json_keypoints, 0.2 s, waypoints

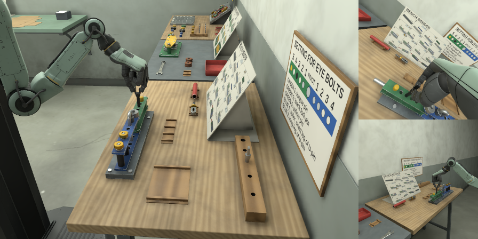R 438 179 161, 1 1 -100, 100 1 1, 6, tips 19 39 148, 21 74 150, 8 54 76, -13 52 67. Base. Camera 726 -834 626, -11 86 -50, 99 12 -1
{"arm": {"points": [437.0, 178.2, 281.3, 424.7, 178.8, 161.2, 451.1, 179.0, 161.4], "thumb": [19.4, 38.7, 148.3], "index": [20.9, 74.2, 150.1], "middle": [8.4, 54.0, 75.7], "ring": [-13.4, 52.0, 67.4]}, "base": [0.0, 0.0, 0.000]}

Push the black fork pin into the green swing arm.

{"arm": {"points": [437.0, 178.2, 276.9, 428.0, 178.9, 156.8, 448.0, 179.1, 157.0], "thumb": [20.5, 53.2, 144.2], "index": [22.9, 60.1, 145.9], "middle": [8.3, 54.2, 76.2], "ring": [-13.4, 52.1, 67.5]}}
